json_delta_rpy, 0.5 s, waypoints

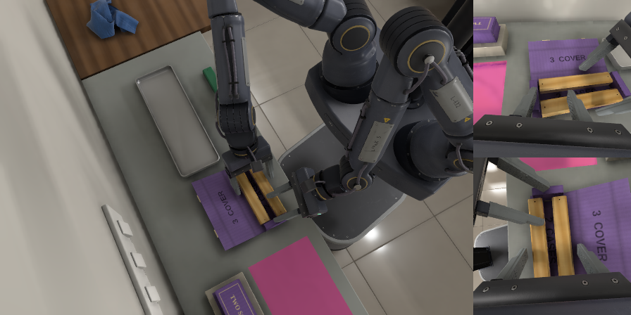R 451 -81 33, 8 42 -91, 98 -20 0, 87. L 452 7 43, 70 -31 -64, -40 -92 0, 52. Base. Camera 678 135 1021, -22 -28 -93, -78 62 0

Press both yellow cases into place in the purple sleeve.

{"right": {"position": {"x": -0.2, "y": 0.2, "z": -9.3}}, "left": {"position": {"x": -0.1, "y": 0.4, "z": -2.9}, "rotation": {"roll": 0.1, "pitch": -0.2, "yaw": 0.1}}}
